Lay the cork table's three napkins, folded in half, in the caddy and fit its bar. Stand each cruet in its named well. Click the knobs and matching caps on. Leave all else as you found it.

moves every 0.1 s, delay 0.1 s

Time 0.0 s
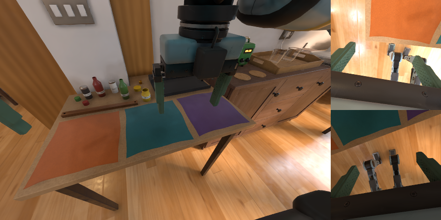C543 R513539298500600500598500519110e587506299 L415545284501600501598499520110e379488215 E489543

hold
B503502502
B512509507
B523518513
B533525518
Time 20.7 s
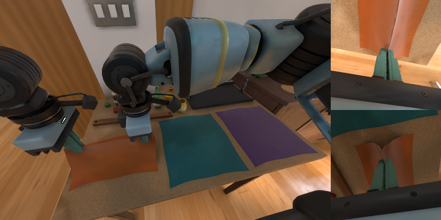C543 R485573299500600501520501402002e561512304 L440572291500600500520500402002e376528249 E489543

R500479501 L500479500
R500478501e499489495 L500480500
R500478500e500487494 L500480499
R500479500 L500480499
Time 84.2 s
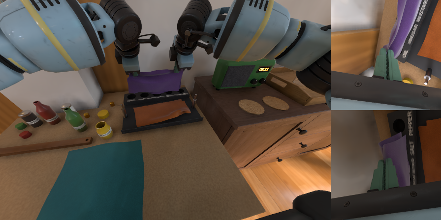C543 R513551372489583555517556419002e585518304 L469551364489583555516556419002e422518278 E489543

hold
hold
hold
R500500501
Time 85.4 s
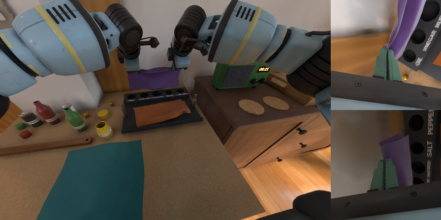C543 R511551382488576564515565426002e581521306 L467552374487576563515565425002e425520280 E489543

R496508516505500502500 L497508516505500501500
R498511512504500501500 L498511512504500501500
R499513506 L498513506
R500513501 L500513501e498502500
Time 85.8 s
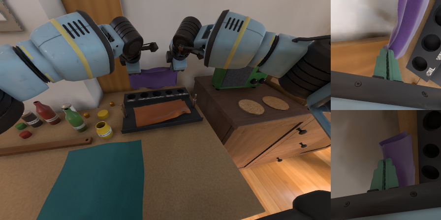C543 R509555389486571569514570430002e579523307 L466555381486571569514570430002e428524281 E489543

R501509499 L500510499501500500500e497501500
R501506499 L500506499
R500503499
hold
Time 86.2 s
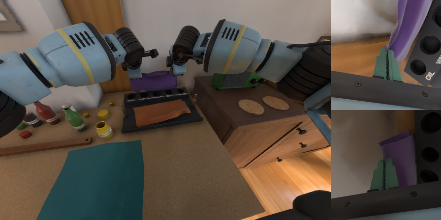C543 R510559390486570570514571431002e580525307 L466560381486570570514571431002e426525281 E489543

hold
R500500500
hold
R501501497 L501501497
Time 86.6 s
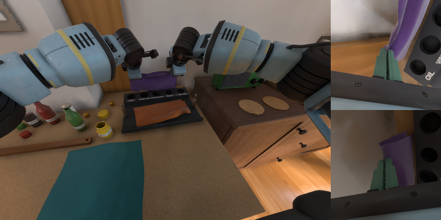C543 R509559389486571570514571431002e580525307 L466560381486570570514571431002e426525281 E489543

R501502494 L502502493
R502503489 L502504489499500500500
R503505485499500499500 L503505486
R504506484498500499500 L503505484498500500500
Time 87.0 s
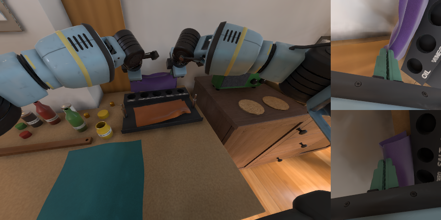C543 R510560387486570570514571431002e582525306 L466561378486571569514571431002e424525281 E489543

R504506484498500500500 L503506483498500500500
R503506483497500500500 L503506483497500499500
R504507483496500499500 L503507483496500499500
R503507483496500499500 L503507484496500499500
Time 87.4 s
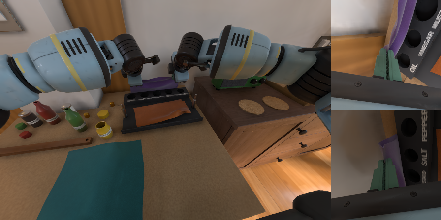C543 R512563380487573567514569429002e586525306 L468563371487573567515568428002e420525280 E489543

R504507483495500499500 L503507483496500499500
R503506483495500499500 L503507483495500499500e495497498
R503507483495500499500 L504507483495500499500
R504507484496500499500 L504506483496500500500
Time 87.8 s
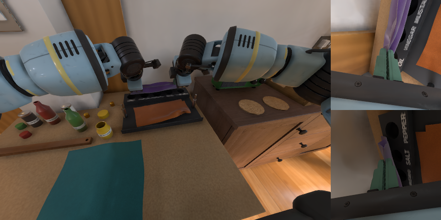C543 R513566372488577562515564424002e589525305 L469566363488577562516563424002e417525279 E489543

R504506484496500499500 L503506483496500500500
R503507483496500499500e507496497 L503507483496500499500
R503507483496500499500e507497497 L503507484496500499500
R504506483497500499500 L503506483497500499500
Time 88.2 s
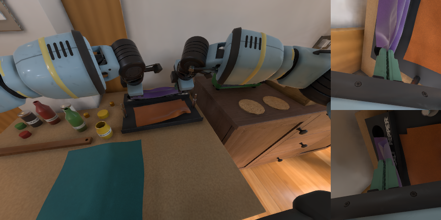C543 R514569365488581558516559421002e592525304 L471569356489581558516559421002e415525278 E489543

R504507483497500499500 L503507483497500499500
R503507484497500500500 L503507484497500500500
R503507484497500500500 L503507484497500500500
R504508484497500499500 L504508484497500499500
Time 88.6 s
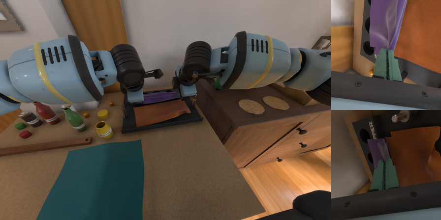C543 R516572358489583554517555418002e595526303 L472572349490584554516555418002e413525277 E489543

R503508484496500499500 L503509484496500499500
R503509484 L503509484e496499498
R503509484498500499500 L503508485498500500500
R504509485 L503508485
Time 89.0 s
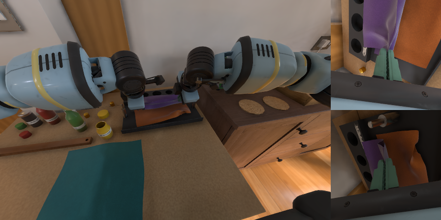C543 R517575351490586550517551416002e597527302 L473575342491586550517551416002e411526277 E489543

R503509485499500500500 L502510485
R503509485 L503509485
R503509486 L503509486
R503508487 L503508487
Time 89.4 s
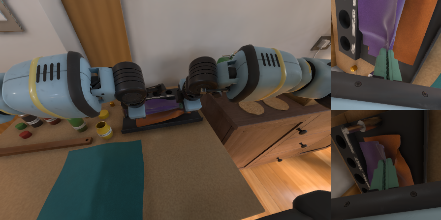C543 R519579344490586549517550415002e600528301 L475579335491586549517550415002e410527276 E489543

R502507489 L502508489
R502506492 L501506492
R501505495 L500504495
R501502497 L501502497
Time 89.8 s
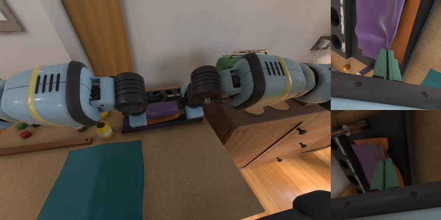C543 R520582339490586549517550415002e601530301 L476583331491586549517550415002e409529276 E489543

hold
R500500500
hold
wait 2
R501500496500500500518e500495499 L500500497500500500518
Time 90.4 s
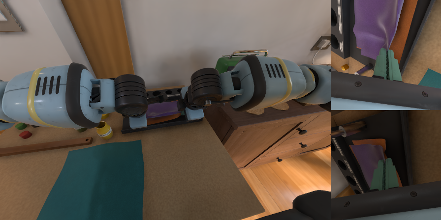C543 R520583339490586549517550415002e601530301 L476583330491587549517550415002e409529276 E489543

R501501494e501497499 L501501494
R501500495e502499499 L501501495
hold
L500500500
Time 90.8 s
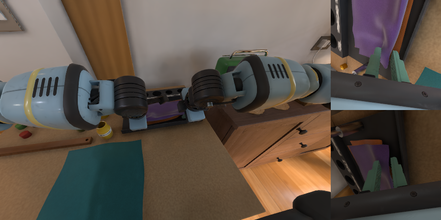C543 R520583337490586549517550415020e602529301 L476583328491586549517550415020e409529276 E489543

hold
hold
R500496498 L500496497
R501491495 L501491494
R502485491 L502485491
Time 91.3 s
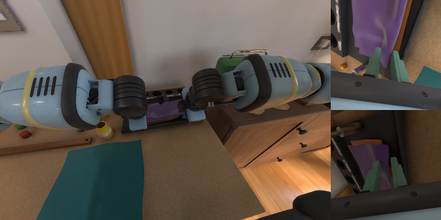C543 R520582336490586549517550415020e602529300 L476582327491587549517550415020e408529276 E489543

R503482488 L502482488e500485497
R502481486499500500500 L502480486499500500500
R501481485497500499500 L501481485497500500500
R500482484495500499500 L500482484495500499500
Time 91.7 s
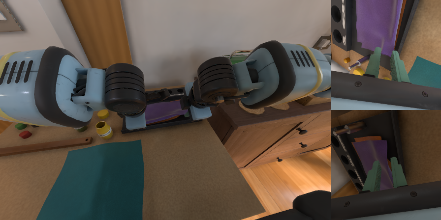C543 R521574331490587549517550415020e603525299 L477574322491587549517549415020e408523275 E489543

R499483483494500499500 L500483484494500499500
R499485484494500498500 L499485485494500499500
R499488487494500498500 L499488487494500499500
R499492491495500499500 L498492490495500499500
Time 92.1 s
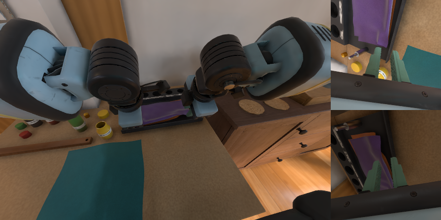C543 R521567324492591541519542411020e603521298 L477567315492591541518542411020e407520273 E489543

R499495494497500500500 L499494494496500499500
R500497497498500500500 L500497497
L500499499
R500500500
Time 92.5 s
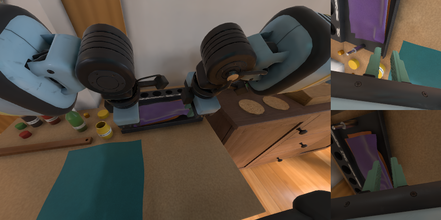C543 R521565322492593537519538409020e602519298 L477565313493593537518537409020e406519273 E489543

hold
R499500499500500500526 L500500499500500500526
R498500491498500499500 L498500492498500500500
R495500482496500499500e493493501 L495500483496500499500
R491500472493500498500e489492503 L490500472493500499500
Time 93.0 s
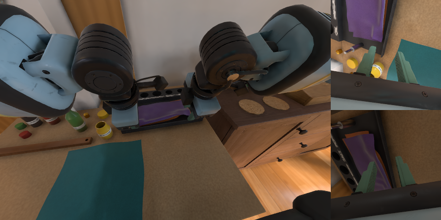C543 R520565319493593535519536409044e601519298 L476565310493593535518536408045e405519272 E489543

R487500465491500498500e482492505 L486500464491500498500
R484500462491500498500e479492506 L484500462490500498500
R481500463491500498500e475493507 L481500463490500498500
R477500466491500498500e470494508 L477501466491500499500
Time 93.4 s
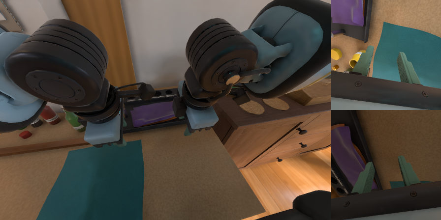C543 R514565304496597523520524405046e594515300 L470565295496597523519523405046e398519268 E489543

R473501470491500498500e467495508 L473501470492500499500
R471503472492500499500e465497507 L470503472492500499500
R469505475493500499500e462499506 L468505475492500499500
R467506477494500499500e461500505 L467506478493500499500
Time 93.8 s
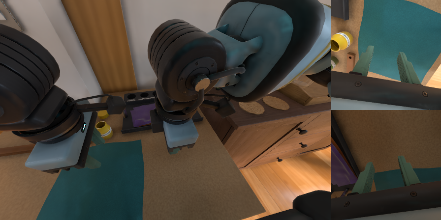C543 R502566291498599512520512403046e580513303 L458566283498599512519512403046e387521260 E489543

R466508480494500499500e461501503 L466508479494499499500
R466509482495500499500 L466509482495499499500
R466510484496500500500 L467510484496500499500
R469509487497500500500 L469509487497500499500
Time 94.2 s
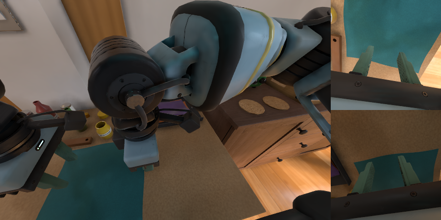C543 R488569283500600504520504402046e563513305 L444569274500600503520503402046e374527247 E489543

R474508491498500500500 L473508491497500500500e484507472
R481506495499500500500 L481506495
R487504497499500500500 L488504497
R493502499 L494502498
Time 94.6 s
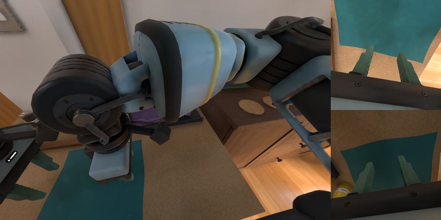C543 R478573279500600501520501402046e551516304 L433573271500600500520500402046e367531235 E489543

hold
L500500500
R501500500
R500501500 L500501500
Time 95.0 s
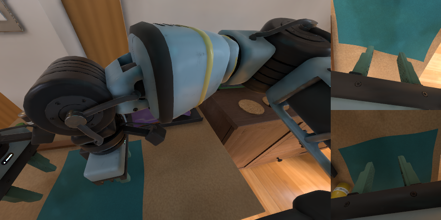C543 R476573279500600500520500402046e549516304 L432573270500600500520500402046e366531233 E489543

R500505500 L500505500
R500510500 L500510500
R500516500 L499516500
R500520499 L499521500
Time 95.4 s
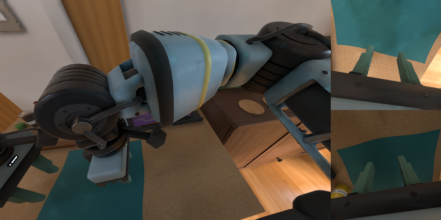C543 R476576279500600500520500402046e549517304 L432576270500600500520500402046e366532233 E489543

R500523499 L500523500
R500522500 L500522500
R500520500 L500519500499500500500
R499516499 L500516500
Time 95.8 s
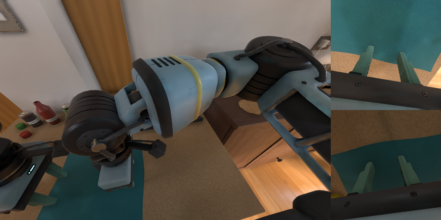C543 R476585279500600500520500402046e548522305 L432586270500600500520500402046e365537232 E489543

R500512499 L500512500
R500508500 L499508500
L500504500
R500501500499500500500
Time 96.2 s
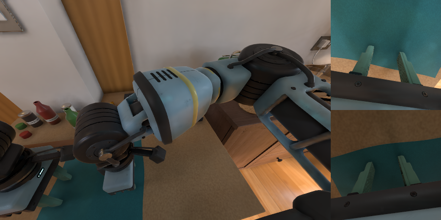C543 R476590279500600500520500402046e547525306 L432590270500600499520499402046e365540232 E489543

hold
hold
hold
R500501500 L500501500
R500502500 L500502500
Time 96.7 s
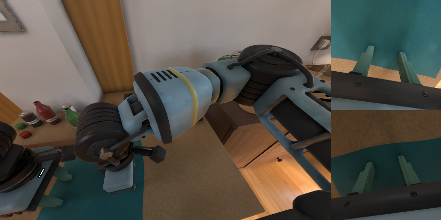C543 R476590279500600500520500402046e547526306 L432590270500600499520499402046e365540232 E489543

R500503500 L500502500
R500503500 L500502500
R500503500 L500502500
R500503500 L500503500
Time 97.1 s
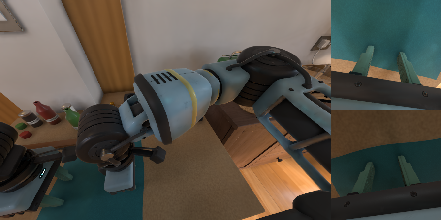C543 R476591279500600500520500402046e547526306 L432591270500600500520500402046e365540232 E489543

R500503500500500500500
hold
hold
L500502500
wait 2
R500503500500500500490 L500502500500500499490
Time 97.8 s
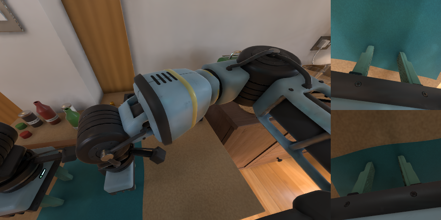C543 R476591279500600500520500402046e547526306 L432591270500600500520500402046e365540232 E489543

R500502500500500500490 L500502500500500499490
R500503500500500500490 L500502500500500500490
R500503500500500500490 L500503500499500500490
R500503500500500500490 L499503500499500500490
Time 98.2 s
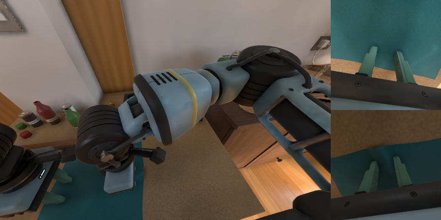C543 R476591279500600501520500402027e547526306 L432591270501600500520500402028e365540232 E489543

R500503501500500500490 L499502500500500500490
R500503501500500500490 L499503499500500500490
R500502501500500500491 L500503500499500500491
R500503501500500500495 L500503500499500500493
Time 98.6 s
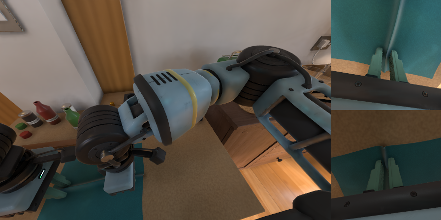C543 R476591279500600500520500402007e547526306 L432591270501600500520500402008e365540232 E489543

L500502500
R500503501500500500495 L500502500500500500495
hold
hold
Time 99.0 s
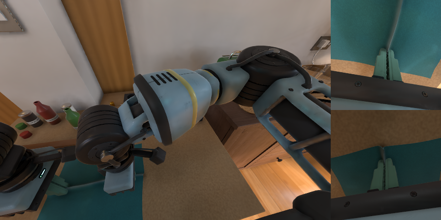C543 R476591279500600500520500402002e547526306 L432591271501600500520500402002e365540232 E489543

R500496501 L500496499
R500489502 L500488499
R500479501 L500478500
R501472501 L500471500
R501468501 L500469500
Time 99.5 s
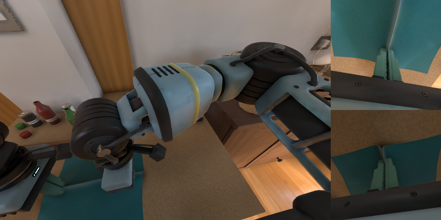C543 R476586279500600500520500402002e548524306 L432586270501600500520500402002e365538232 E489543

R502468501 L501469501500500501500
R502469502 L502469502
R504470502 L503470502
R507471504e504492498 L507471504500500500500e507483509
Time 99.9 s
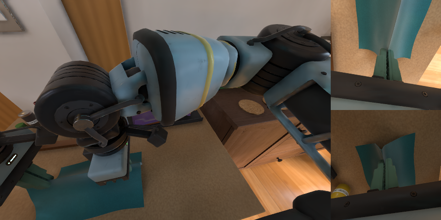C543 R477573279500600500520500402002e550517304 L433573271500600500520500402002e366533234 E489543

R512473506501500500500e513485497 L511473506501500500500
R517478510e520483497 L517478510
R522481512502500500500e524487498 L521481512502500500500
R524485514502500500500 L523485514502500501500
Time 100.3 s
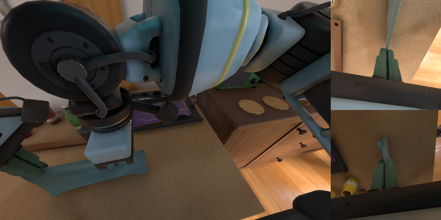C543 R481561282499600501520501402002e555511303 L437561273500600501520501402002e370526240 E489543

R525487515502500500500 L524487514502500501500
R525489516502500500500 L525489515502500501500
R525490516503500500500 L525490516503500500500
R525492518503500500500 L525492518503500500500
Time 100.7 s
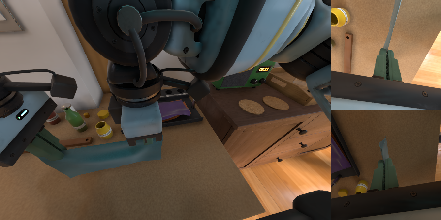C543 R492555288499600504520504402002e567510303 L448555279499600504520504402002e379520251 E489543

R525493519503500500500 L525494519504500501500e522489519
R525495520503500500500 L524495520504500501500e522489517
R524495520504500500500 L524495520503500500500e522493517
R523496521504500500500 L523496521503500500500e523495517
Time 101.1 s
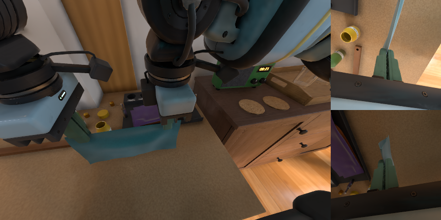C543 R503551296498600509520509402002e579510302 L459551287498600509519509402002e388516259 E489543

R522497522504500500500 L522497522504500501500e522494515
R522497524504501501500 L521497523504500501500e522493513
R520498525504501501500 L520498525504500501500
R518498526504500501500 L518498527505500501500
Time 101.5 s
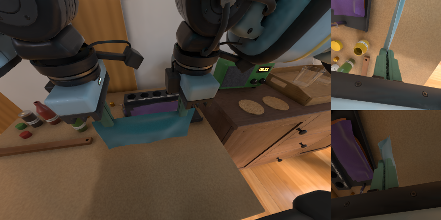C543 R513550306497599514520515403002e589512301 L468550297497599513519514403002e399513266 E489543

R515498529505500501500 L515498528506500501500
R510499531506500501500 L510499530506500500500
R506500532507500501500 L506500532506500501500
R503499533507500501500e503501499 L503500533507500501500
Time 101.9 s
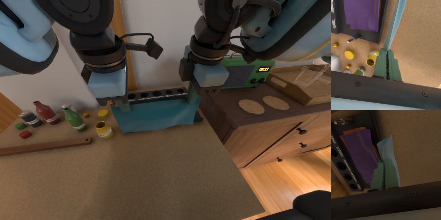C543 R519549318496598521519521404002e596515300 L475549309496598520519521404002e407513271 E489543

R501499533507500501500e501501500 L502500533507500501500
R499499533507500501500e500502501 L500500533507500501500
R498500533507500501500e498503502 L499500533507500501500
R497500532507500502500e497502502 L498500532507500501500
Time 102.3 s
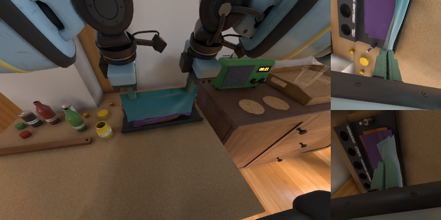C543 R520549332494595530519531407002e596516300 L476549324494595529519530407002e412513273 E489543

R496501532507500502500 L496500532507500501500
R495500533507500501500 L495500533507501501500
R494501532507500501500 L494501533507500502500e507502503
R493500532507500502500 L494501532507500502500e507500502
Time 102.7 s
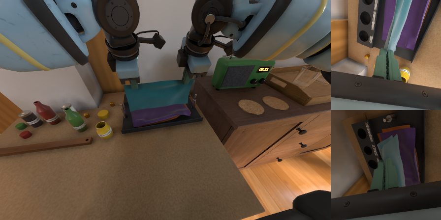C543 R518550347493592539518540410002e593517301 L474550338493592539518539410002e415515275 E489543

R493500532507500502500 L494500532507500501500
R493501532507500501500 L494500532507500501500
R493502532507500501500 L494501531507500501500
R494501528506500501500 L495501528506500501500
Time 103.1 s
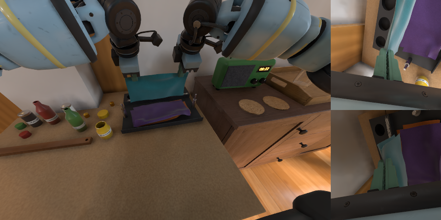C543 R516549360491587548517549414002e589519303 L471549352491588547517548414002e419515277 E489543

R496500523505500501500 L495501524505500501500
R496500516504500501500 L497501517504500501500
R497501511503500501500 L498501511503500500500
R499500506 L499500505502500500500
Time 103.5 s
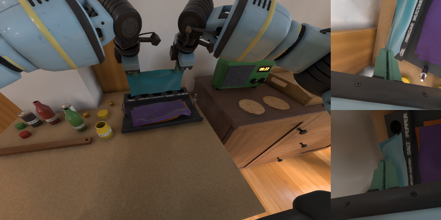C543 R513550371490584554517555418002e585520305 L470550362489584553516554418002e422517278 E489543

R500500502
L500500500
hold
hold
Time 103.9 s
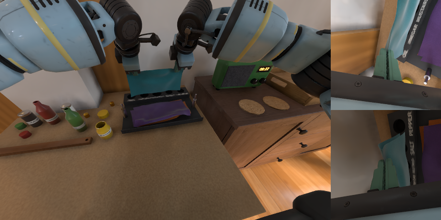C543 R513550372489583555517556419002e584521305 L469550363489583555516556419002e422518278 E489543

hold
hold
hold
hold
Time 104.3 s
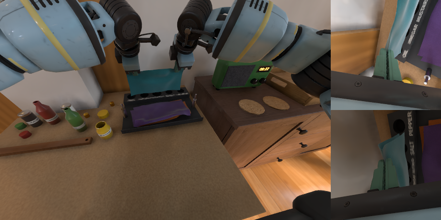C543 R513550372489583555517556419002e584521305 L469550363489583555516556419002e422518278 E489543

hold
hold
hold
hold
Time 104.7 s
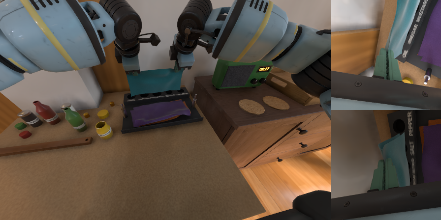C543 R513550372489583555517556419002e585521305 L469550363489583555516556419002e422518278 E489543

hold
R499500504502500501500 L499500504502500500500
R498500509503500501500 L498500509503500501500
R497501515504500501500 L497501515504500501500
